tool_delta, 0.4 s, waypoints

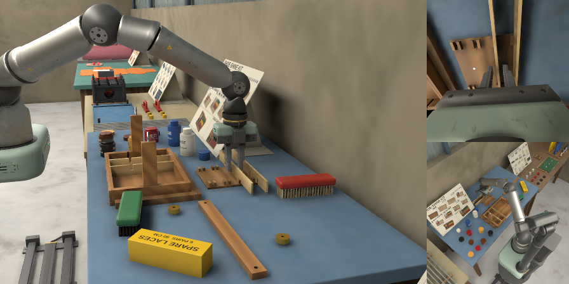R 58 409 1157, 0 100 0, 97 0 26, 22. Base. Camera 441, 0 28 96, 100 0 0

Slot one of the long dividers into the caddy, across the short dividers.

R500500500500500500478 B500500499
